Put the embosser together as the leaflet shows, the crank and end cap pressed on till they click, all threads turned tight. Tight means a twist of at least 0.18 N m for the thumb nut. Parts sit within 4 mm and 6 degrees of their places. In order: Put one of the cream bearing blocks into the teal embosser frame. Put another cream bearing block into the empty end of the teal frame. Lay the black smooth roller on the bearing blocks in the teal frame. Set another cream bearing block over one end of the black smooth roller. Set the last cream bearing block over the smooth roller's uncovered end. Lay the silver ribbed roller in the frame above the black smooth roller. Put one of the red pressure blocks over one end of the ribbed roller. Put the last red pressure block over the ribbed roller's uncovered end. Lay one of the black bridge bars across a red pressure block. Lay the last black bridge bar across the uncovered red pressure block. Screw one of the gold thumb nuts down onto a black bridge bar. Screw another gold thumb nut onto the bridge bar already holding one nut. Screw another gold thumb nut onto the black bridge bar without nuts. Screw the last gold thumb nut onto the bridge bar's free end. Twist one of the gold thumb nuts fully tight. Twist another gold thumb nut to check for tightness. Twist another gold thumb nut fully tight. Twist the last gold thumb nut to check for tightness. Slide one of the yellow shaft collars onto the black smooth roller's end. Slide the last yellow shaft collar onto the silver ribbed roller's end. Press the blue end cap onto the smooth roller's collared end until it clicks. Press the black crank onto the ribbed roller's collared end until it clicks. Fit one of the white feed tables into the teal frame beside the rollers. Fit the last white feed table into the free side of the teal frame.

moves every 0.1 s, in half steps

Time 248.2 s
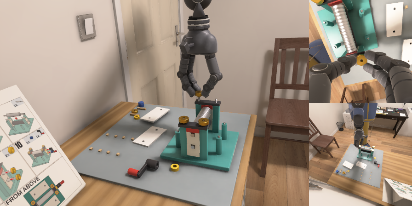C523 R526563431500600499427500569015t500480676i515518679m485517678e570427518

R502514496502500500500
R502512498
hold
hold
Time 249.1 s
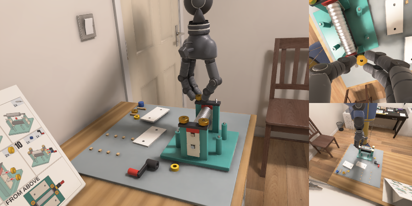C523 R526567431500600500437500578015t500480676i515518678m485517678e568430518

R500498496500596500500
R500496496500598500500
R500496496500600500500e496526512
R500498496500600500500
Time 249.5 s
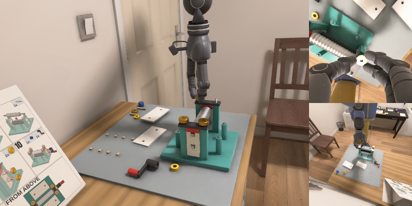C523 R526567430500600500495500600015t500480676i515518678m485517678e567435520

R500496496500600500500
R500496498502600500500e494524506
R500498498502598500500
R502496498500598502500
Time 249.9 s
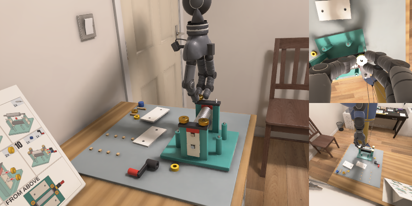C523 R525567430500600501564499576015t500480676i515518678m485517678e566440522

R502496498500598502500e498524512
R502498498500600500500
R502498498500600500500e496522506
R502496498500598500500
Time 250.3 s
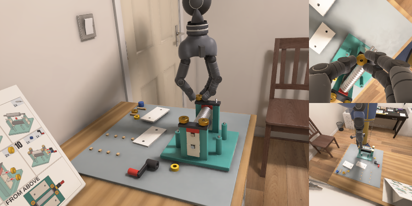C523 R525567431500600500600500503015t500480676i515518678m485516677e566444524

R504498498500594500500
R504498498500594500500e498522508
R504496498502594500500
R504498498502594500500
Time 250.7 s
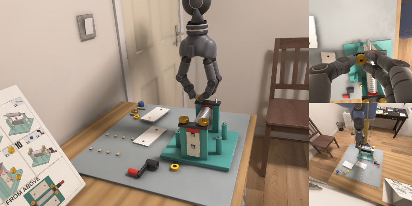C523 R525567431500600501578500437015t500479677i515518678m485516677e565448525

R504498498500594500500e500522510
R504496498500596500500
R504498498500596500500
R504498498500594500500e500520510
